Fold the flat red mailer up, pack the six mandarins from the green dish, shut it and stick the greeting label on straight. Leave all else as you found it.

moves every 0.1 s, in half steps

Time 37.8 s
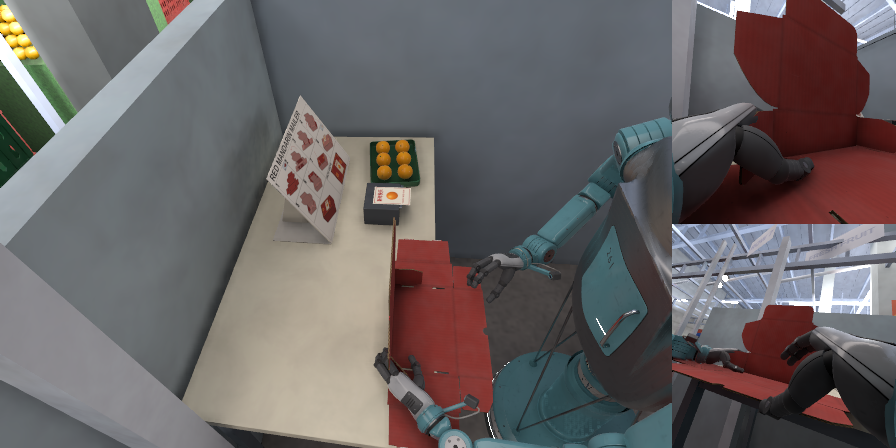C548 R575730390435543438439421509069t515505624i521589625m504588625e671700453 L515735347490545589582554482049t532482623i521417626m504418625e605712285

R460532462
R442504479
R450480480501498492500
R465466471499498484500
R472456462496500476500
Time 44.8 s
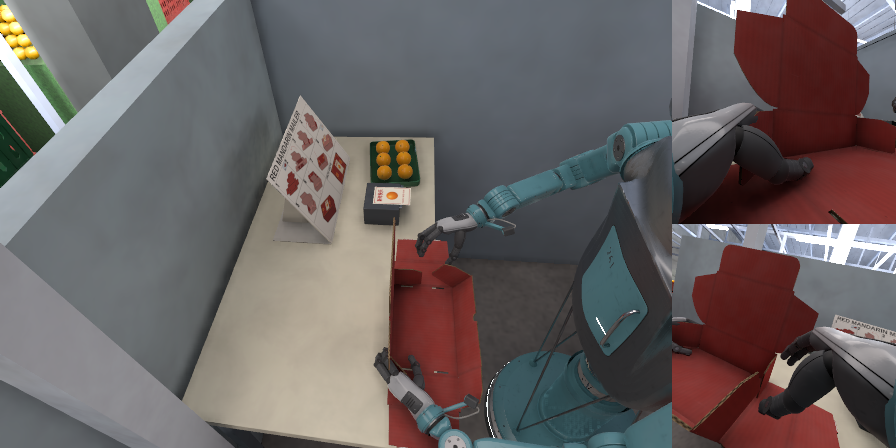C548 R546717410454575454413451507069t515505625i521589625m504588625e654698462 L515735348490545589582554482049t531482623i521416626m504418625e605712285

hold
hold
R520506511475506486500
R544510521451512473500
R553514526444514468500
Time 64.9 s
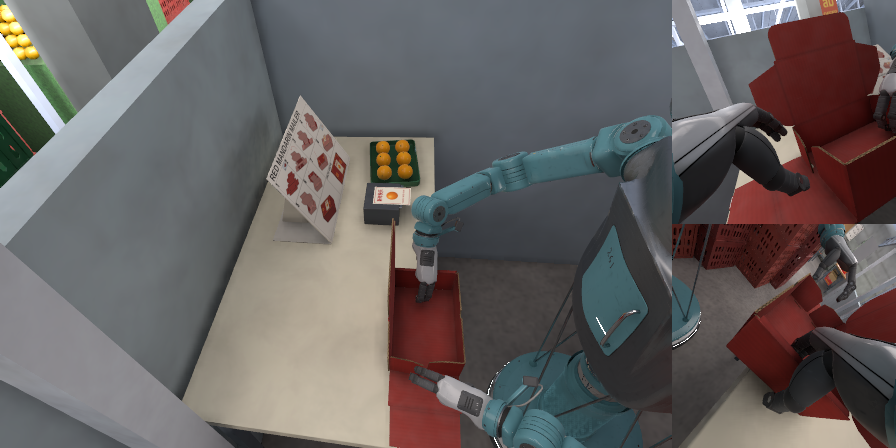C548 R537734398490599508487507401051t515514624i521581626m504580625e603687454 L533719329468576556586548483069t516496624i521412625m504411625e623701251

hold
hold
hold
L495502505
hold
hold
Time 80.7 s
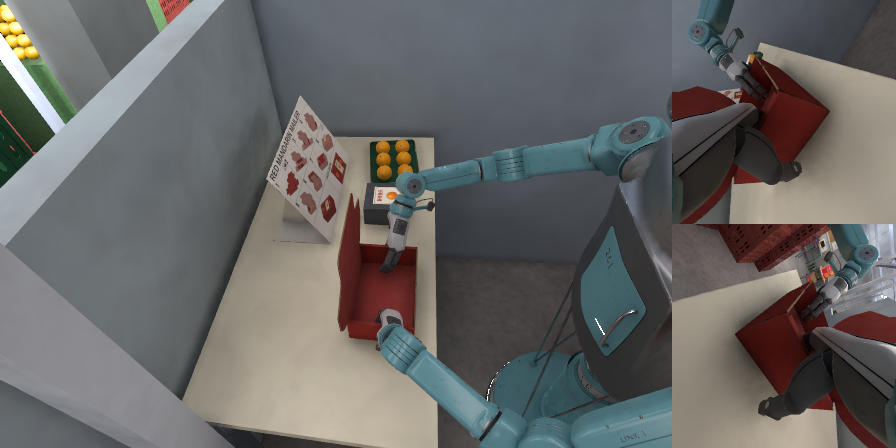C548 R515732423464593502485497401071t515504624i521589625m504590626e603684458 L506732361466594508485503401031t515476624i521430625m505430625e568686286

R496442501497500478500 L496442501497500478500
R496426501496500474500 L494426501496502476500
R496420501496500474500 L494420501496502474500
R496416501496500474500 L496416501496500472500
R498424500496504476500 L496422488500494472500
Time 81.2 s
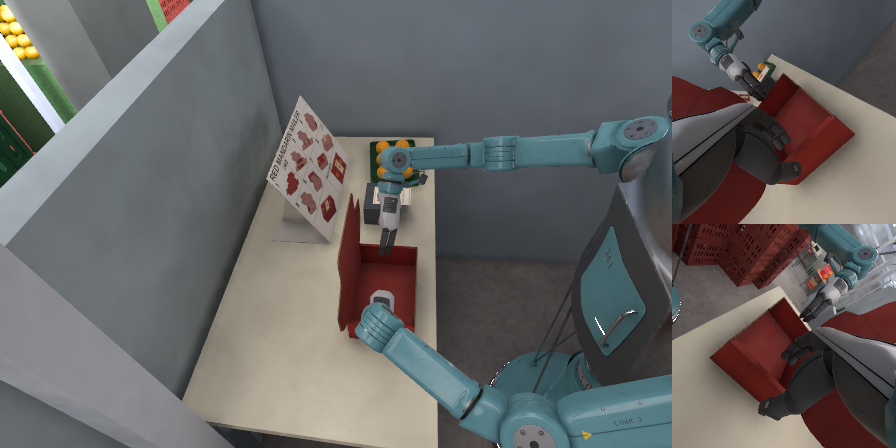C548 R515711423487599498484496401071t515504624i521589625m504590626e592673456 L506711361489599506485504401031t515476624i521430625m505430625e560674291

R511454494494524487500 L497450454507474470500e494480464
R522484486495542495500 L500478421515456469500
R528496485494548499500 L501488407520450471500
R526494486494548501500e555518542 L499488405520448471500
R526494486494548501500 L499490407517448469500
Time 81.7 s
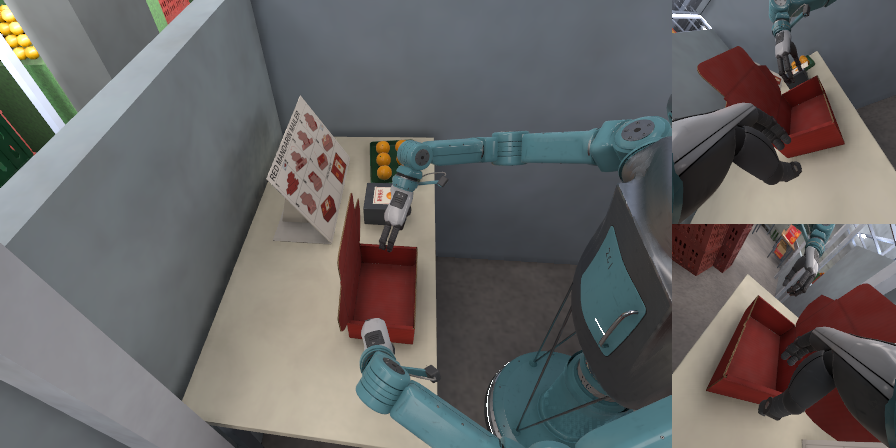C548 R521706420490599498448493415071t515504624i521589625m504590626e601675464 L506705340511597521529517406031t515476624i521430625m505430625e564675274

R528496483494548501500 L501490407517450469500
R528496483492548501500 L501490407519450469500
R528494485492548501500 L501490407519448469500
R528494485494548501500 L502490409519448469500
R526496484494548499500 L503490406519450469500
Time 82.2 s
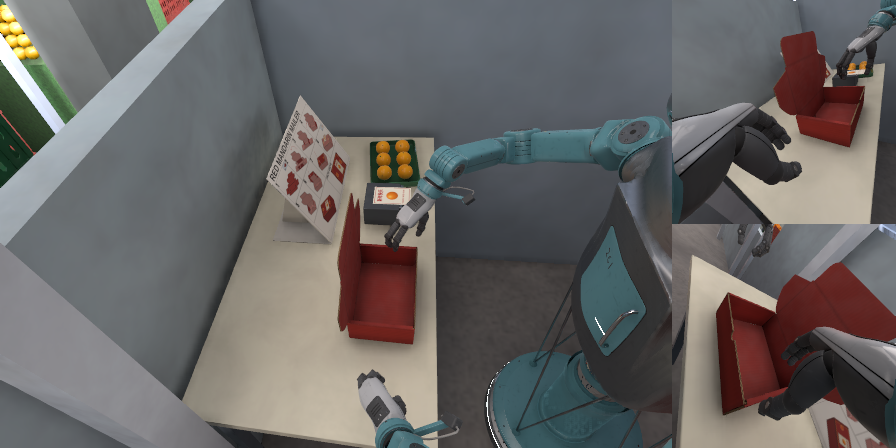C548 R529705416487599498416488447071t515504624i521589625m504590626e611678469 L507701316522586547574516435031t515476624i521430625m505430625e577679254

R526496484494548499500 L503490406519450469500e554488435
R526494484494548501500 L504492408517448469500
R528494485494548501500 L506490408517448469500
R524496486494544501500 L505492418516456473500
R513498492498526500500 L501496455510476486500
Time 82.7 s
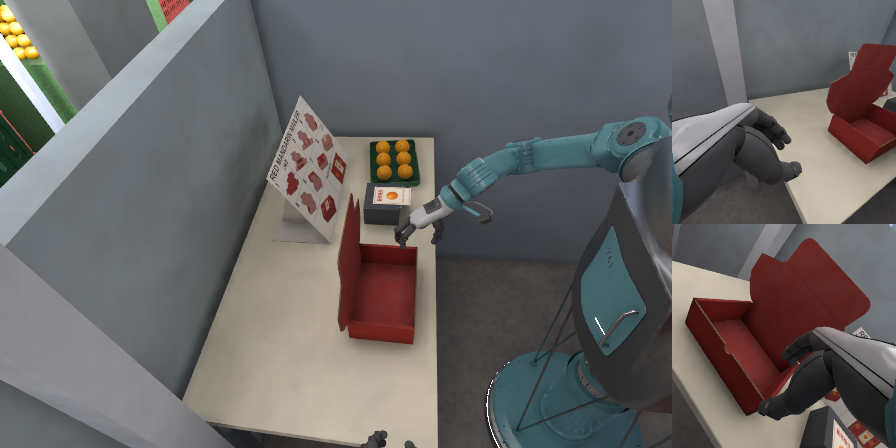C548 R535703412485599498402485487071t515504624i521589625m504590626e614684466 L508698293517571568597501475031t515476624i521430625m505430625e592674238

L500500488503492495500
hold
L500500500
hold
hold
R502498500 L502502500
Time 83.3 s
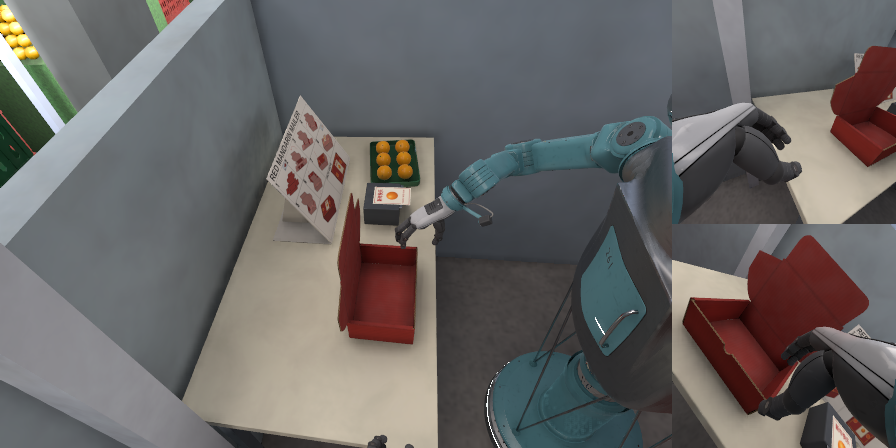C548 R535704412486599499402486488071t515504624i521589625m504590626e613685465 L508698293517570569597500476031t515476624i521430625m505430625e593674237

L504500497
hold
hold
hold
B501497500
B505487500
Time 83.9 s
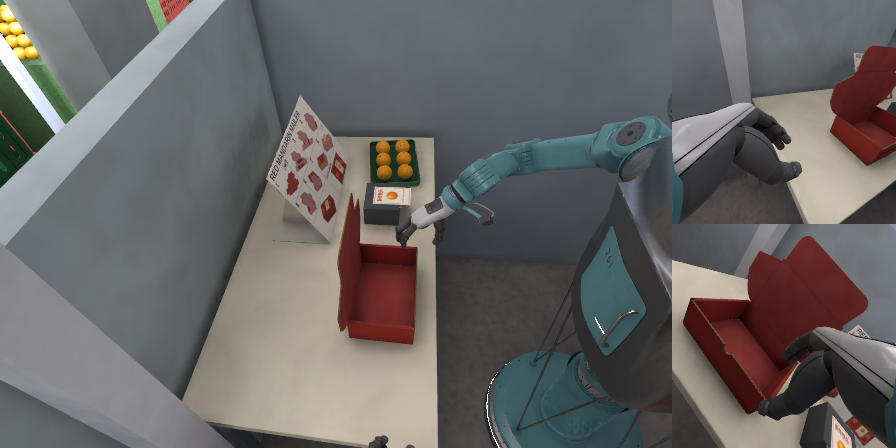C548 R536703412486599499402486488071t515504624i521589625m504590626e613685466 L508698292517570569597500476031t515476624i521430625m505430625e593674237

B511472501
L499500506 B516459501
B519453501
B519453500
B517458500
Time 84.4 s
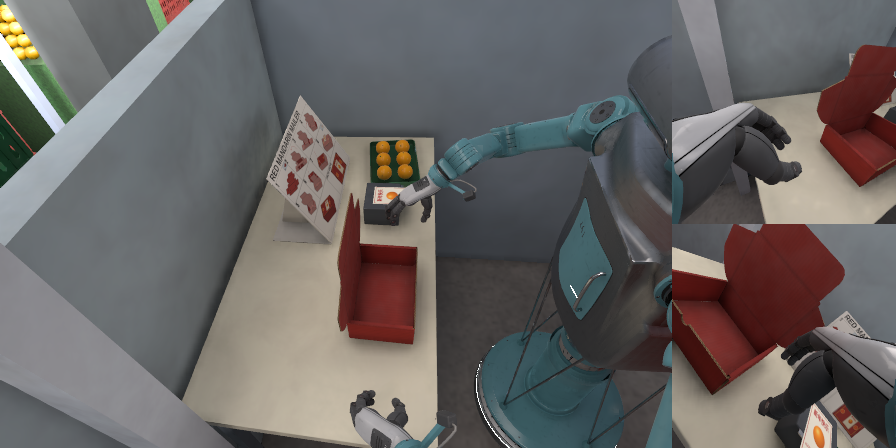C548 R531703432486599499402486487071t515504624i521589625m504590626e608685488 L504698312517571569597500476031t515476624i521430625m505430625e588674260

B512468501
B506483501
R503498495500500500500
hold
hold
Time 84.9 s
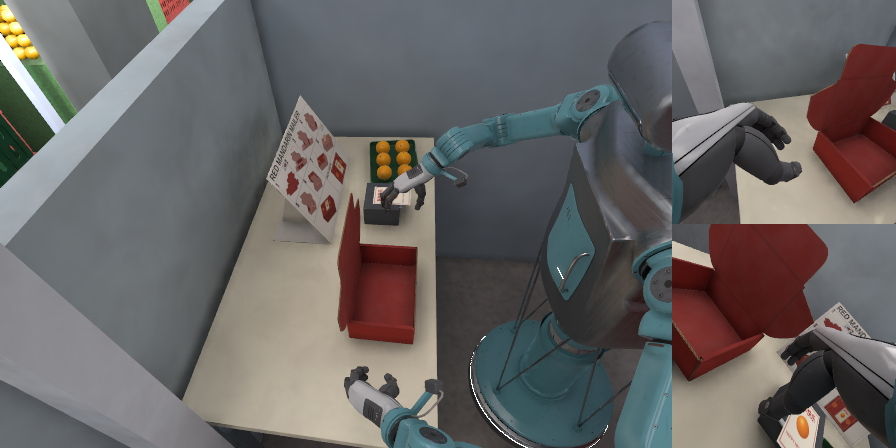C548 R528703443486599498402486487071t515504624i521589625m504590626e606685498 L502698324517570569597500477031t515476624i521430625m505430625e587674269

hold
hold
hold
R508502551500518498500
R516506607499536496500
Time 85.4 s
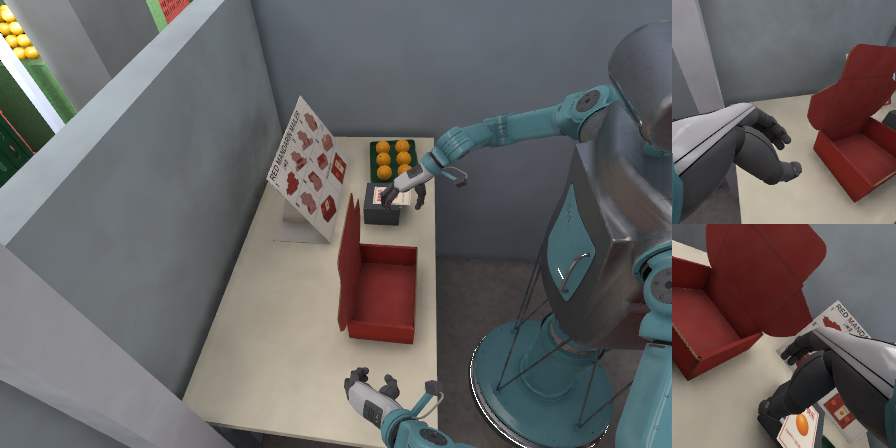C548 R529704447487599499401487493071t515504624i521589625m504590626e608684499 L502698324517570569597500477031t515476624i521430625m505430625e587674269

R520508627499540496500
R517506625500540498500
R517506625499542496500
R519508625499542496500
R519510623499542496500e543464532
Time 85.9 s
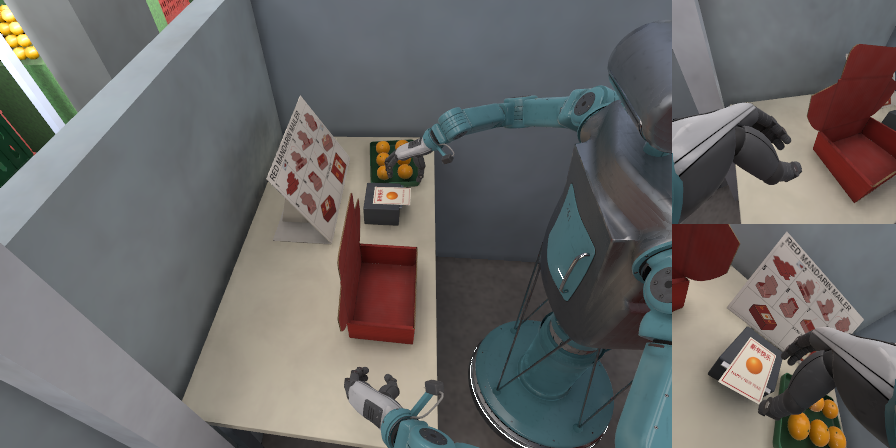C548 R534706482490599502405490531071t515504624i521589625m504590626e624677510 L502698324517570569597500477031t515476624i521430625m505430625e587674269

R516512619499540496500
R514528603500534498500
R513544585502528498500
R512552577502526498500
R511550571500524498500
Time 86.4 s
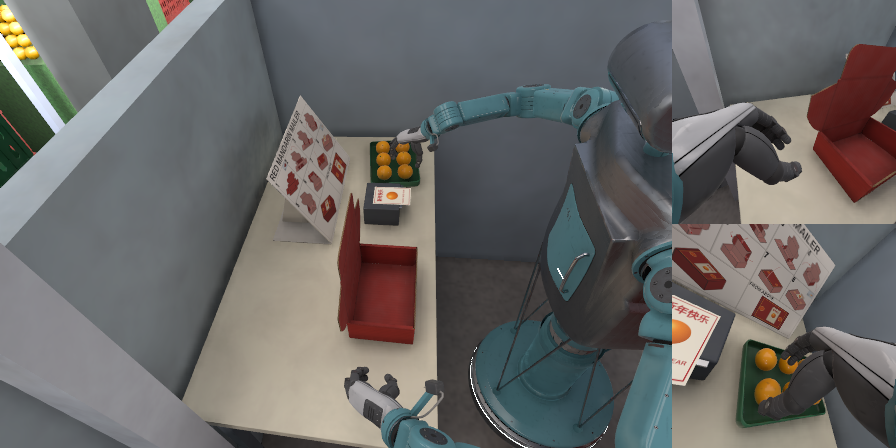C548 R538713507494600504418492556071t515504624i521589625m504590626e632673514 L502698324517570569597500477031t515476624i521430625m505430625e587674269

R509532545500514498500
R502510516
hold
hold
hold
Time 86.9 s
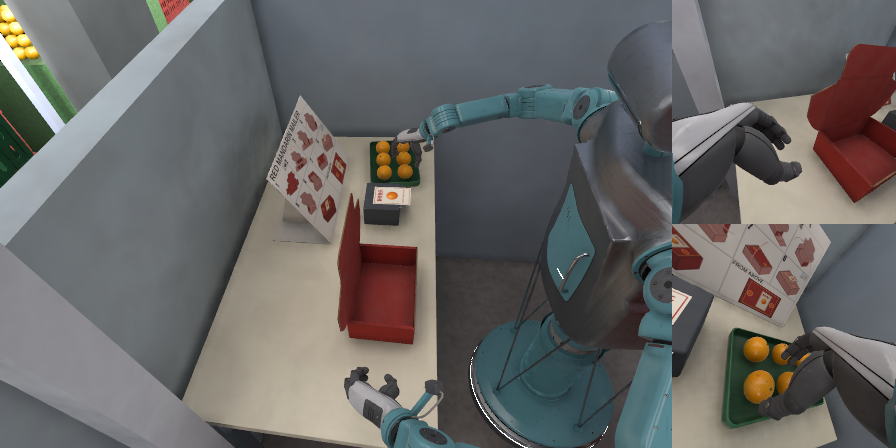C548 R539718515495600504423493563071t515504624i521589625m504590626e633673514 L502698324517571569597500476031t515476624i521430625m505430625e587674269

hold
R497530494t500506500i500493500m500494500
R493560491t500511500i500488500m500489500
R495562495t500512500i501487500m500488500
R498546498t500511500i501488500m500488500
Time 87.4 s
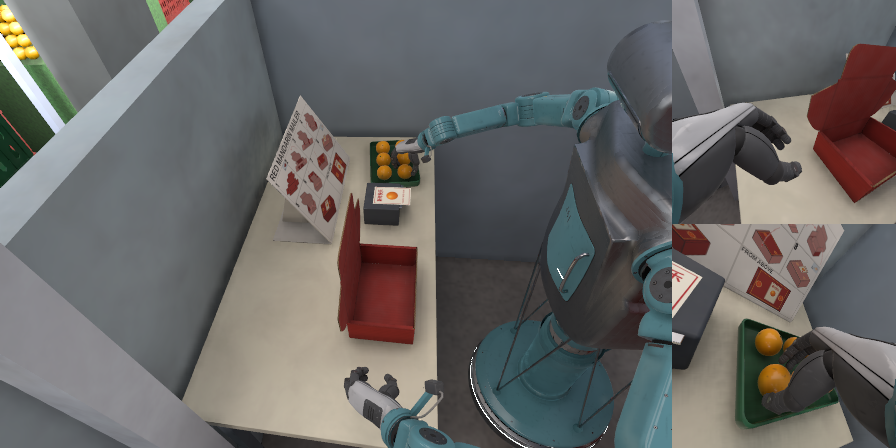C548 R538729514495600504423494563049t515514624i521577625m504578626e632678511 L502698324517571569597500476031t515476624i521430625m505430625e587674269

R500524500t500505500i500490500m500489500
R502510500t500502500i499499500m500500499
Rt501509499i499497499m500501499
Rt501516498i500495499m501500499
Rt501514498i500493499m501498499
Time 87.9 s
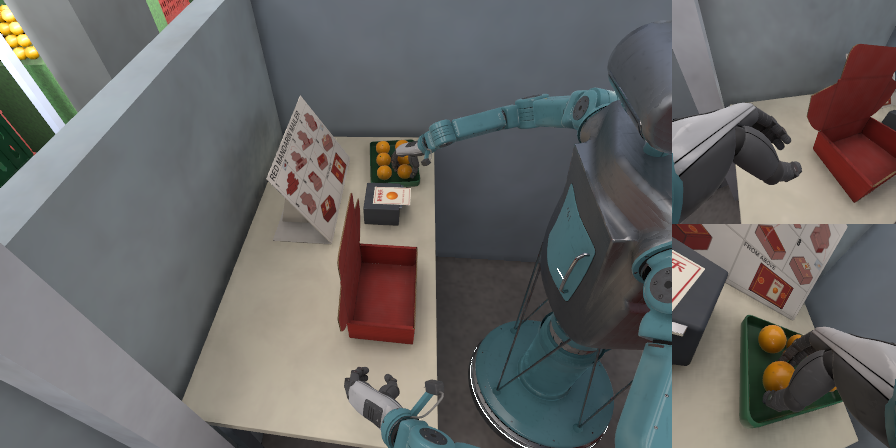C548 R538731513495600504423493563045t515516624i521576625m504577625e632679511 L502698324517571569597500476031t515476624i521430625m505430625e587674269

Rt500515498i500489499m500494499
Ri499488498m500493499
R500496500
R500468500t501514498
R497436496
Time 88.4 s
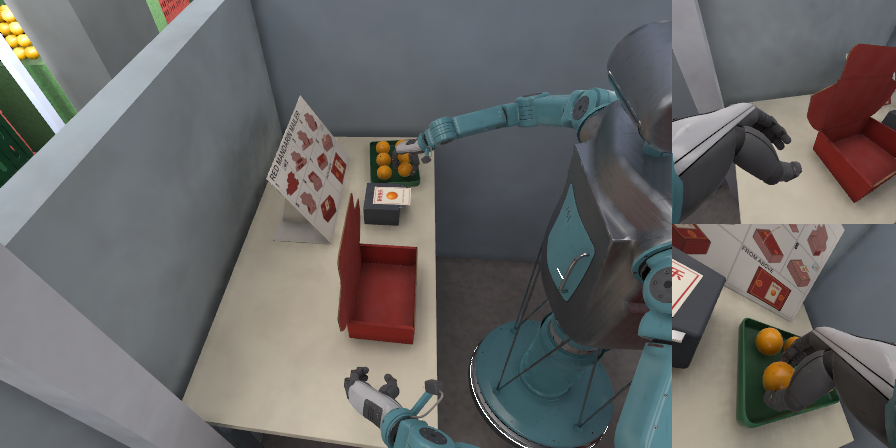C548 R538728513495600504423493563044t515516624i521574625m504575625e632678511 L502698324517571569597500476031t515476624i521430625m505430625e587674269

R495418479500494502500
R491414457500486502500
R486422433500478502500e477482506
R478438412500470502500
R475462393500464502500
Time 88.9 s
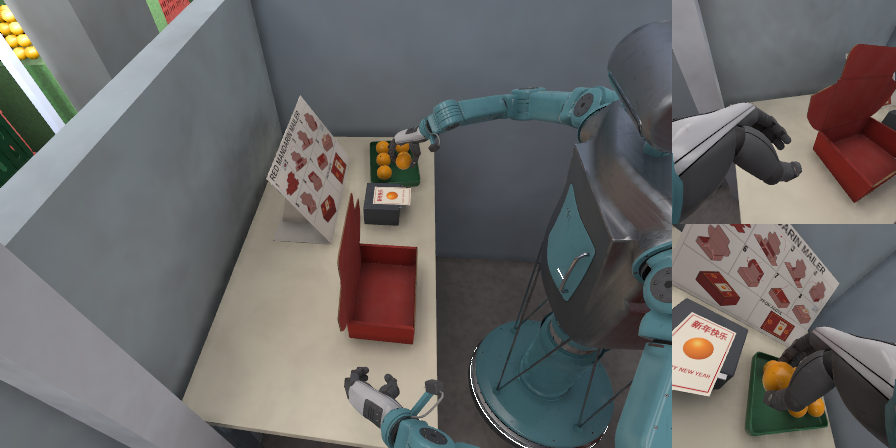C548 R534707497492600504412491547044t515516624i521574625m504575625e627674513 L502698324517571569597500476031t515476624i521430625m505430625e587674269

R473482379500458502500
R470492373501456504500
R470494371501456504500
R470492371501458504500
R470492373501458504500
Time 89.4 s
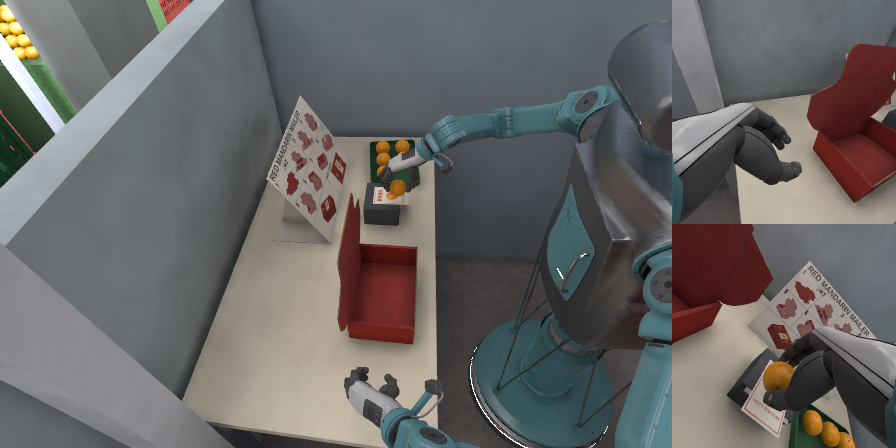C548 R527705465488599501402488513044t515516624i521574625m504575625e613682504 L502698324517571569597500476031t515476624i521430625m505430625e587674269

R470494373501458504500
R470496373499460504500e439512449
R466498374497466507500e441510442
R465500376497470509500
R463502376497472509500
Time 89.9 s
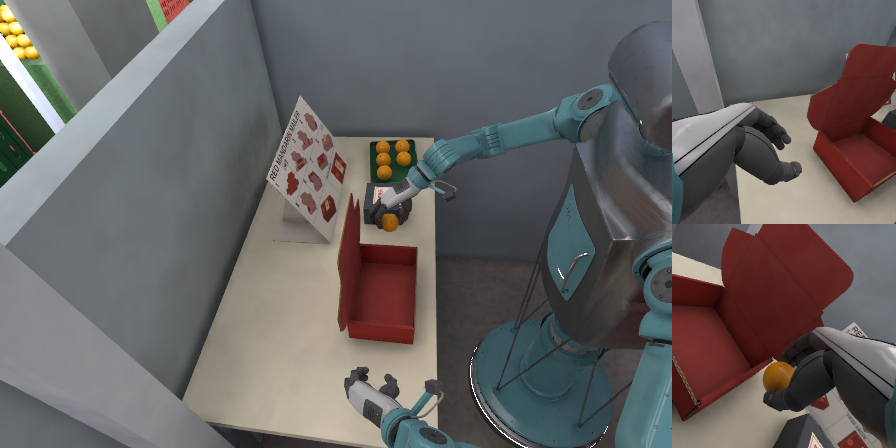C548 R517704427483598496405483476044t515516624i521574625m504575625e596686488 L502698324517571569597500476031t515476624i521430625m505430625e587674269

R463504376495474509500
R462504374495474509500
R463502376495474509500
R461502377495474509500
R463506380495474509500
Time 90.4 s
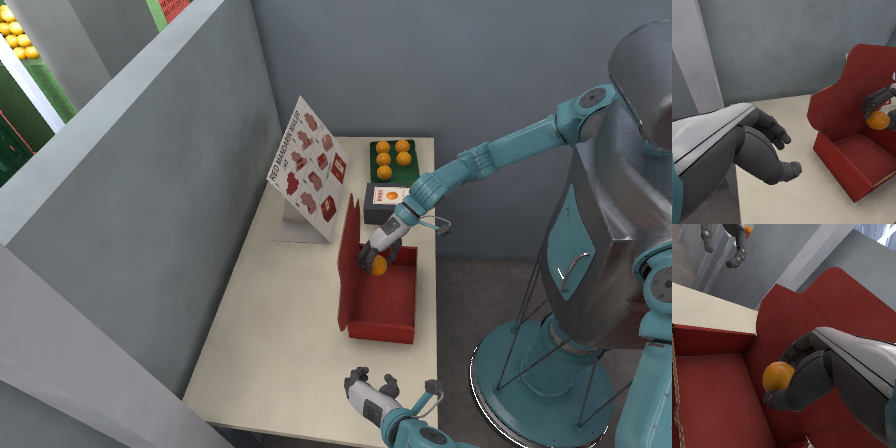C548 R506705393478597488415475454044t515516624i521574625m504575625e583687466 L502698324517571569597500476031t515476624i521430625m505430625e587674269

R472518397497482507500
R480534422499490504500
R489556453e500508464
R495574481498500500500
R497582496
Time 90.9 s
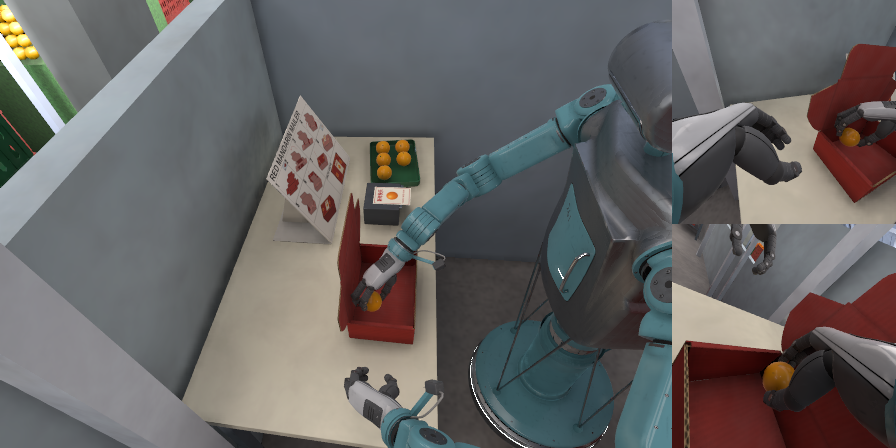C548 R503718377477596486419473448044t515516624i521574625m504575625e580687452 L502698324517571569597500476031t515476624i521430625m505430625e587674269

R500580500
R500566502
R500546502
R500524502
hold
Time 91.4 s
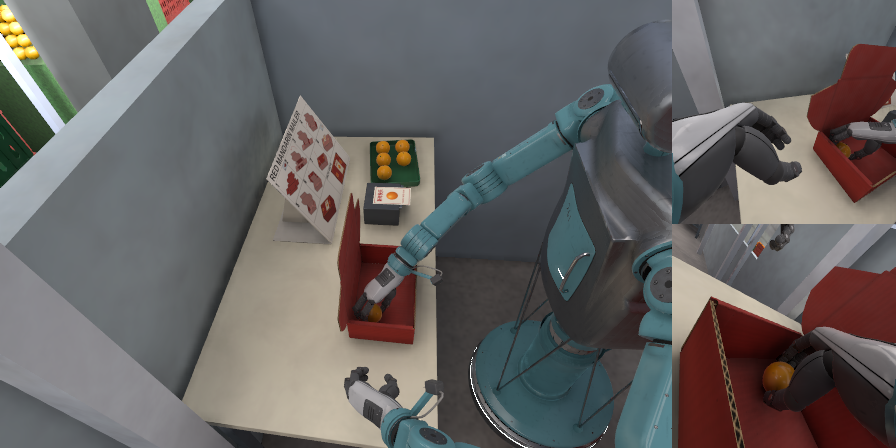C548 R503731378477596485419473448044t515516624i521574625m504575625e584692450 L502698324517571569597500476031t515476624i521430625m505430625e587674269

R500500500
hold
Rt501511499i500493499m500497500
Rt500504500i500498500m500499500
Rt500499500i500501500m500501500
Rt500499500i500501500
Rt500499500i500502500m500502500
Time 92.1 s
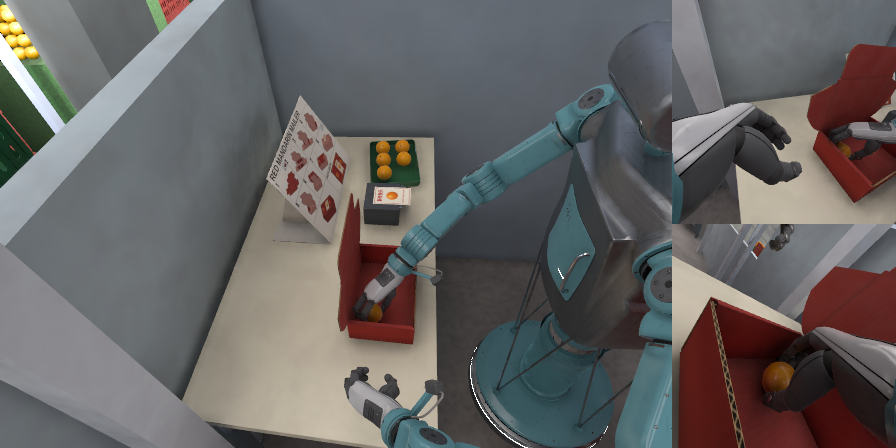C548 R503731377477596485419473448048t515514625i521576625m504577626e584692450 L502698324517571569597500476031t515476624i521430625m505430625e587674269

Rt500498500i500502500m500502500
Rt500495500i500506500m500506500
Rt500490500i500511500m500511500
Ri500511500m500510500
hold
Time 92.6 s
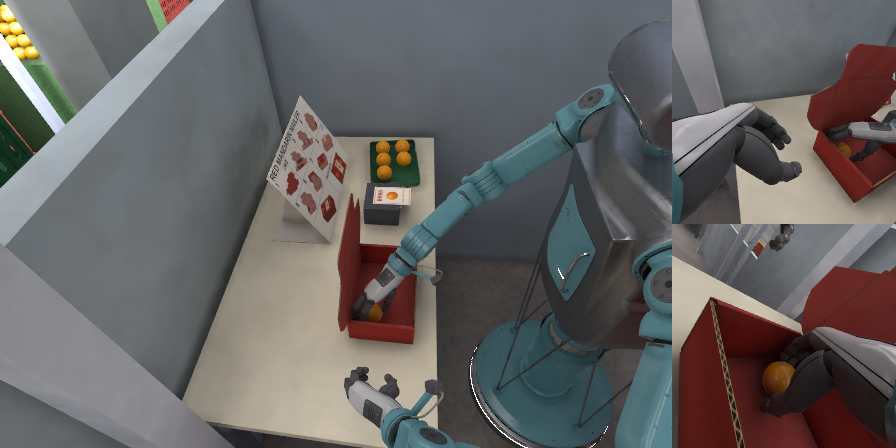C548 R503731378477596485419473448067t515505625i521587626m504587626e584692450 L502698324517571569597500476031t515476624i521430625m505430625e587674269

Rt500499500
hold
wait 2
R500496500
R500472500
R500442500
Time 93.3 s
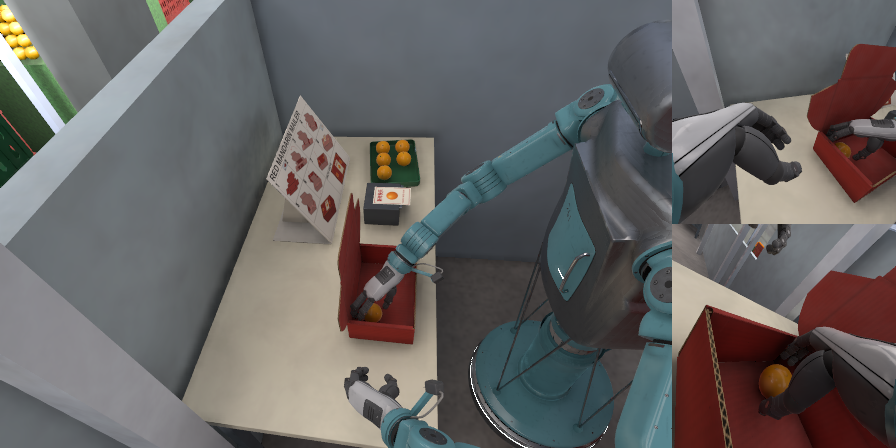C548 R503727378477596485419473448070t515504625i521589625m504589626e583691450 L502698324517571569597500476031t515476624i521430625m505430625e587674269

R500412500
R501398504
R504408526e479470532
R510430553500502500500e492478552
R522462590501512496500e513498571
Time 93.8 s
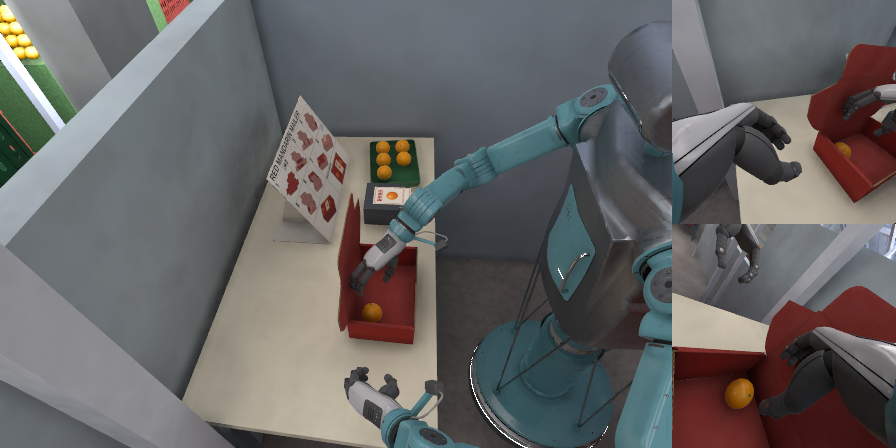C548 R504704386476596486418472450070t515504625i521590625m504589626e579685458 L502698324517570569597500476031t515476624i521430625m505430625e587674269

R534486616503522491500e531512582
R540500627503528491500e543514584
R538500630503528491500e547508584
R538502630503528491500
R538502630502528490500
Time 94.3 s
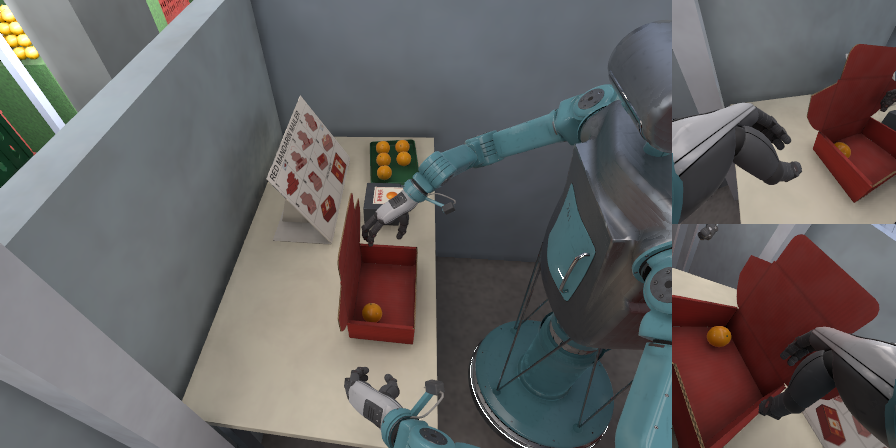C548 R514703417480598492407479469070t515504625i521590625m504589626e590687480 L502698324517570569597500476031t515476624i521430625m505430625e587674269

R538502630504528489500
R538502630505530491500
R537502632503532491500
R533504633501532494500e565476569
R531508633499534494500e569470564
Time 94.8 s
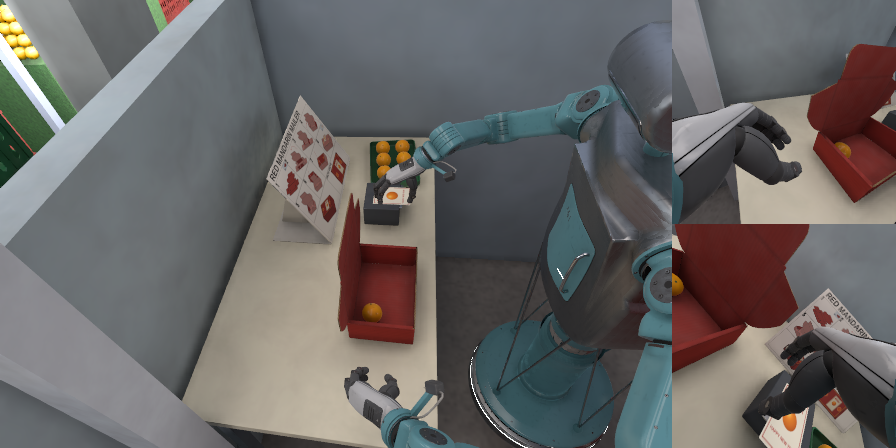C548 R525704456486599499401486499070t515504625i521590625m504589626e607684500 L502698324517570569597500477031t515476624i521430625m505430625e587674269

R529506633499536496500
R528506631499536496500
R528506631499536496500
R529506633501536496500
R528506631501536496500
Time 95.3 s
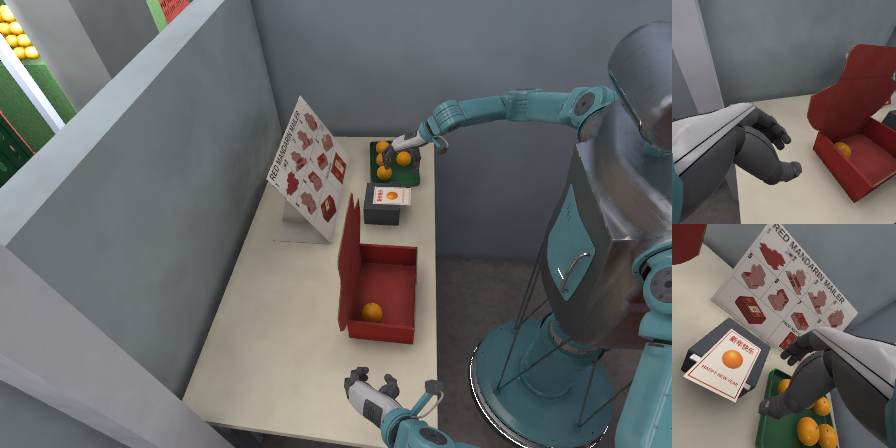C548 R533705492490599503406490532070t515504625i521590625m504589626e625674512 L502698324517570569597500476031t515476624i521430625m505430625e587674269

R525512626499534496500
R523518620500532498500
R519530608500530498500
R515542595502526498500e515490506
R511550587502524498500
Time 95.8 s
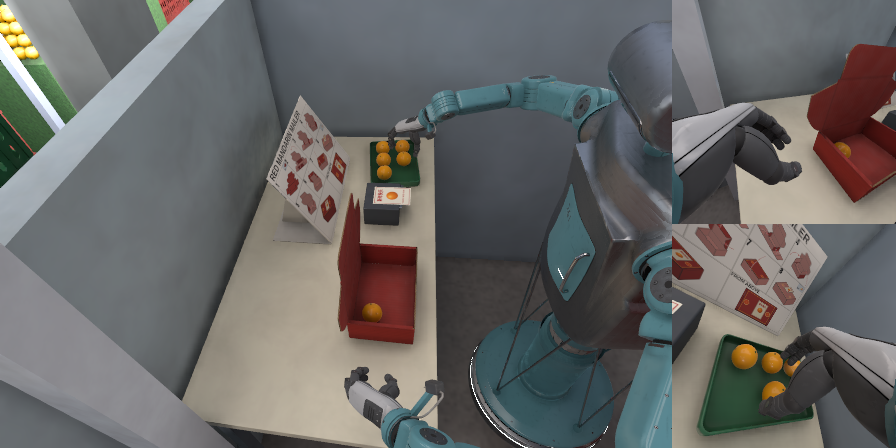C548 R538713522494600504418493557070t515504625i521590625m504589626e634668517 L502698324517570569597500477031t515476624i521430625m505430625e587674269

R511546581500522498500
R506528550
R502510516502504500500
hold
R500500498
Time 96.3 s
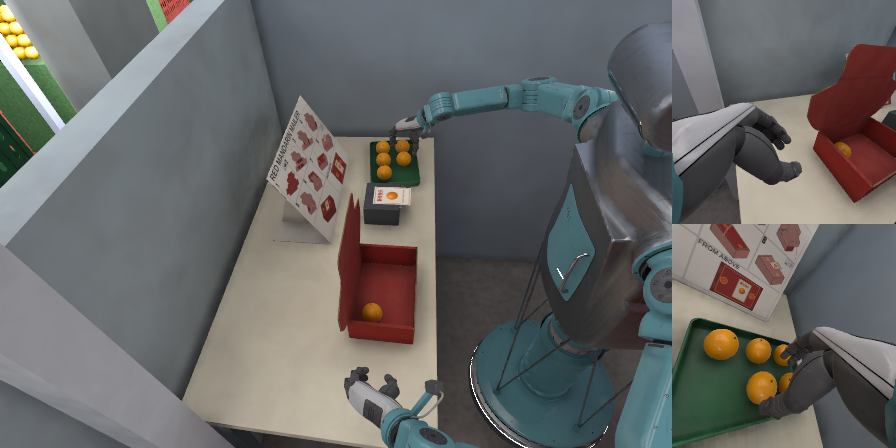C548 R540719531495600505423493563070t515504625i521590625m504589626e634669516 L502698324517571569597500476031t515476624i521430625m505430625e587674269

R500504500t501501500i500498500m500497500
R498530500t501506500i500492500m500492500
R498556500t500510500i500488500m500488500
R498560500t500510500i500488500m500488500
R500546500t500509500i500488500m500487500
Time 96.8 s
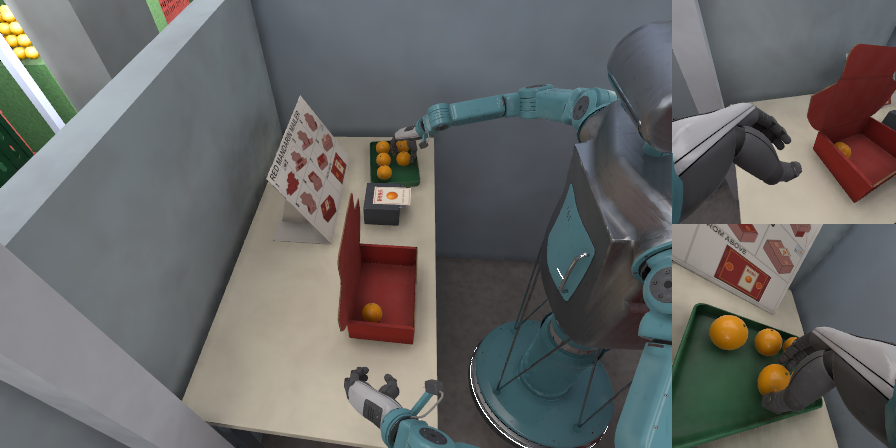C548 R539729531495600504423493563048t515514625i521577626m504576626e634673514 L502698324517571569597500476031t515476624i521430625m505430625e587674269

R502524500t500505500i500495500m500494500
R502510500t500501499i500499499m501499499
Rt500508499i499497499m501499499
Rt501514498i499493499m500497498
Rt501514498m500496499
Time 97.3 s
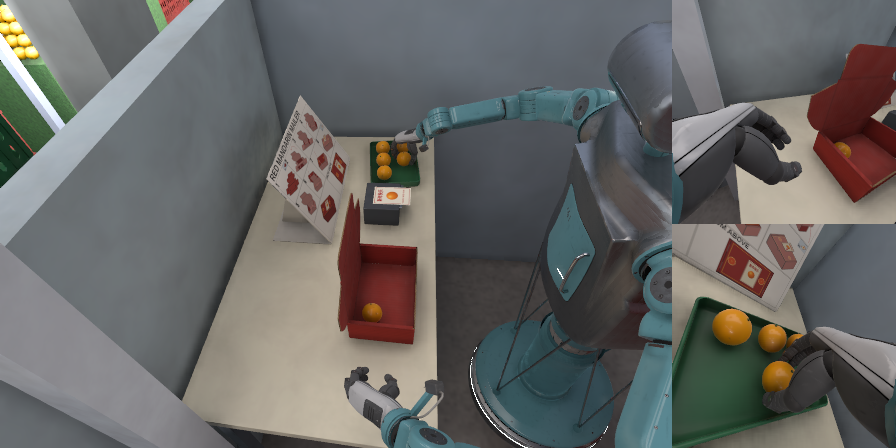C548 R539731531495600505423493563046t515514624i521575625m504575625e634675513 L502698324517571569597500476031t515476624i521430625m505430625e587674269

Rt501515498i500490499m500493499
Ri500489498
R500494500
R500466500t500515498
R497436496
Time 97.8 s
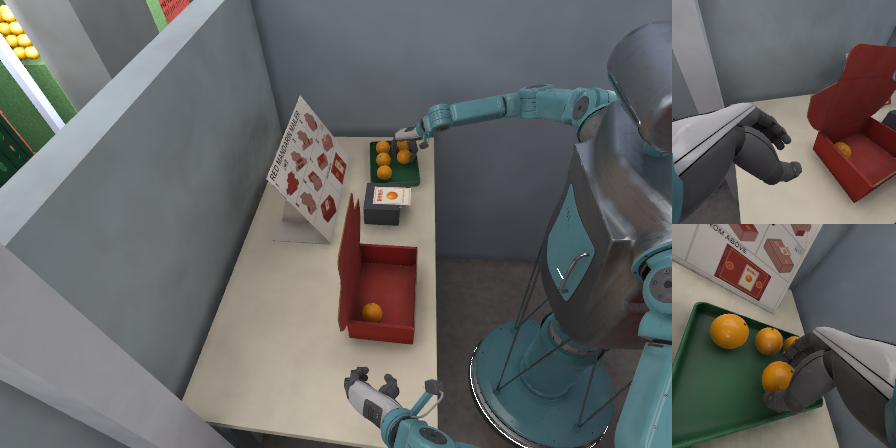C548 R539726531495600505423493563044t515515624i521574625m504574626e634673514 L502698324517571569597500476031t515476624i521430625m505430625e587674269

R494420475500494500500
R490418451500486502500
R487424429500480502500
R484436407500476502500
R479460390500470502500e475508494
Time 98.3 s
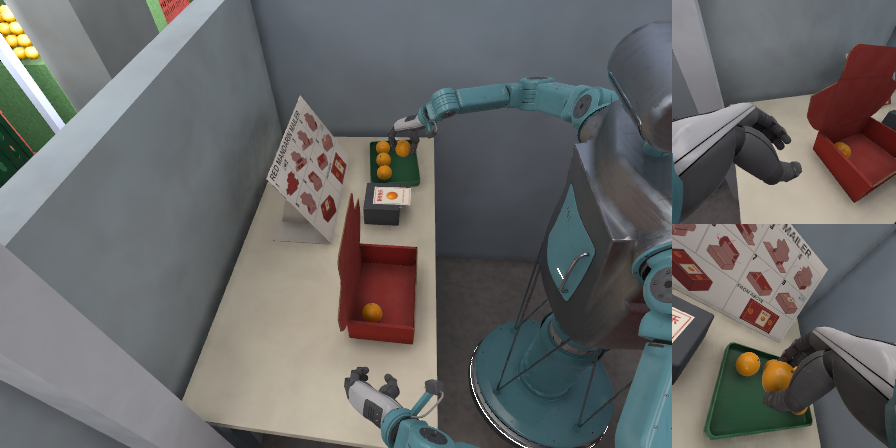C548 R536708516492600505415491552044t515515624i521573625m504574626e633668516 L502698324517571569597500476031t515476624i521430625m505430625e587674269

R475484376500466502500e465522485
R474494370500466502500
R476494370500466502500
R476494370498464502500
R474494370499464504500
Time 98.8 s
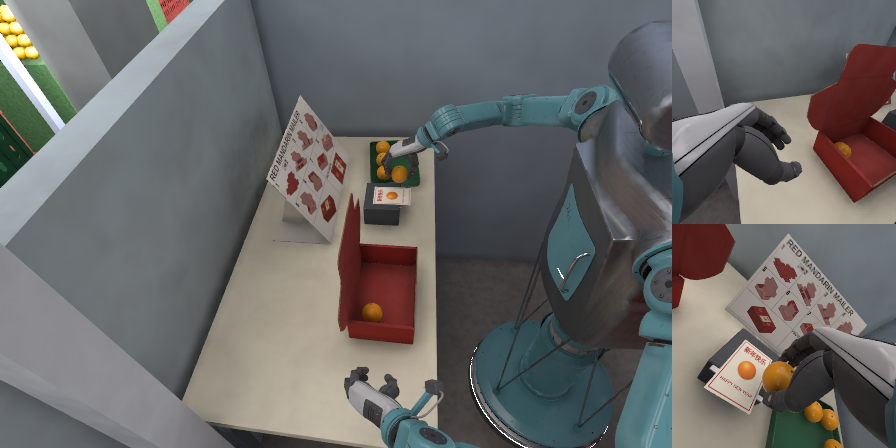C548 R529705478489599502402489519044t515515624i521573625m504574626e621677510 L502698324517571569597500476031t515476624i521430625m505430625e587674269

R474496370501466504500
R476494370500466502500
R474494370498464502500
R472496373499464504500
R466498374499464508500
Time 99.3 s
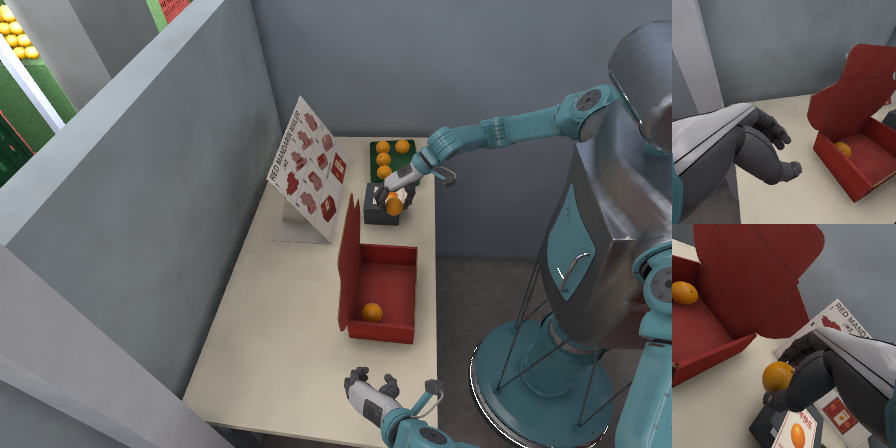C548 R521704442486599498402485486044t515515624i521573625m504574626e603685496 L502698324517571569597500476031t515476624i521430625m505430625e587674269

R461502377498466510500e442512442
R459504377496466511500e446506440
R457504377494464511500
R457502377494464511500
R459506381496466511500
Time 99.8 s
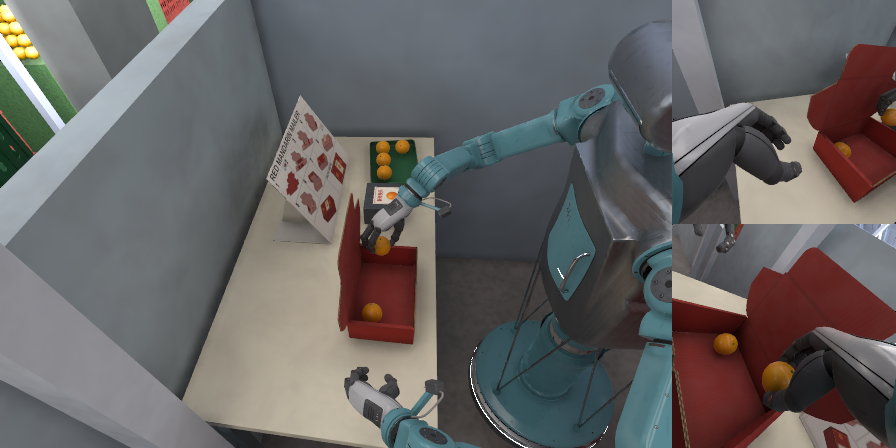C548 R511704412479597490412477459044t515515624i521573625m504574626e588687478 L502698324517571569597500476031t515476624i521430625m505430625e587674269

R468518398497476509500
R478532420497486505500
R486554452
R495574479
R499584496
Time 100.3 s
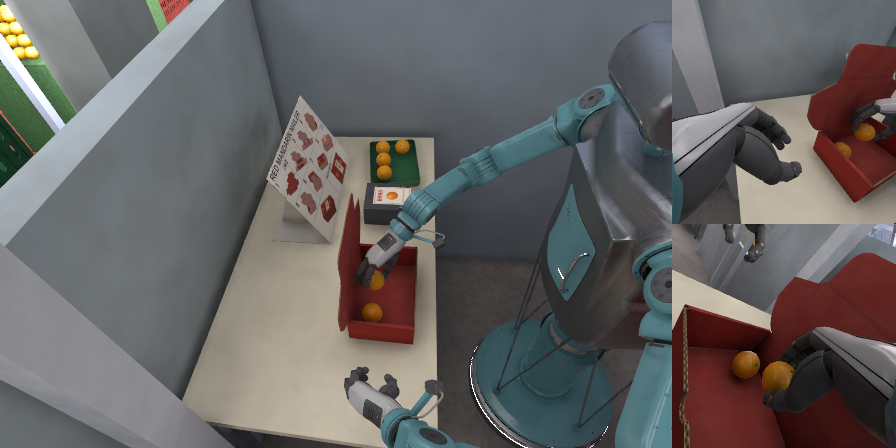C548 R505718393477596486419473448044t515515624i521573625m504574626e585690464 L502698324517571569597500476031t515476624i521430625m505430625e587674269

R500582502
R500566502
R500546500
R500524500
Rt502515498m500494498
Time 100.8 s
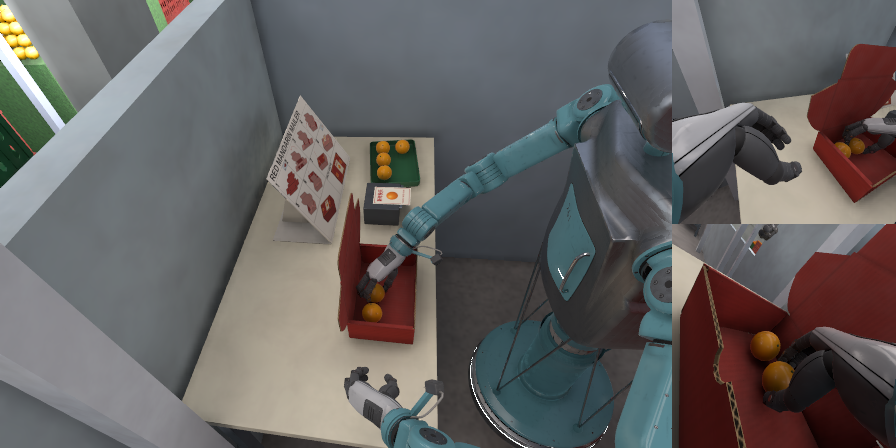C548 R505731393477596485419473449044t515515624i521573625m504574626e589694462 L502698324517571569597500476031t515476624i521430625m505430625e587674269

hold
hold
Rt500508499i500495499m500497499
Rt499500500i500500501m500500501
Rt499499500i500501500m500501500
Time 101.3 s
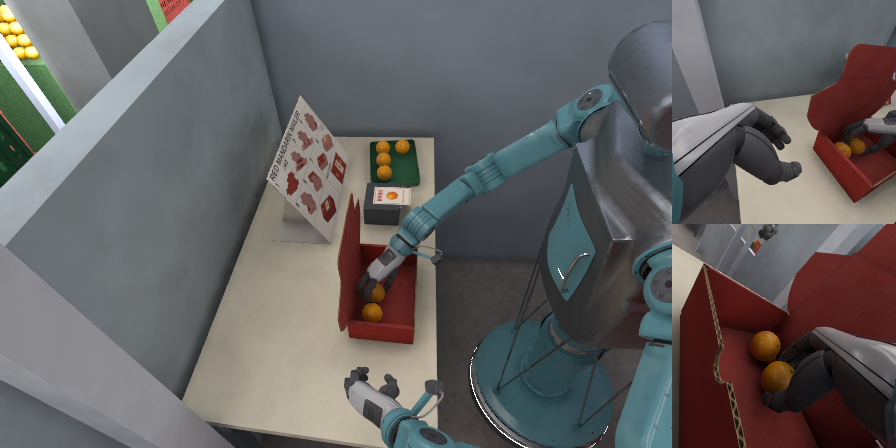C548 R505731393477596485419473449045t516514624i522574625m503574626e589694462 L502698324517571569597500476031t515476624i521430625m505430625e587674269

Rt499499500i500502500m500502500
Rt500499500m500502500
Rt500498500i500503500m500503500
Rt500492500i500509500m500510500
Rt500489500i500513500m501513500
